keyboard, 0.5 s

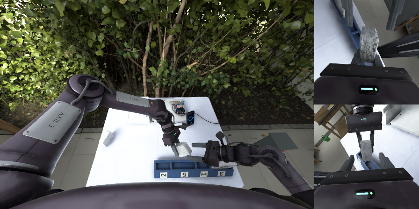R 172 589 171, -78 58 24, 51 35 79, 77. L 112 640 188, 38 73 -56, -50 -35 -79, 32. Base. Camera 805, 0 78 62, 100 0 0

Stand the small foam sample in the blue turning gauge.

R> a32 f18 w14 x52 L> x8
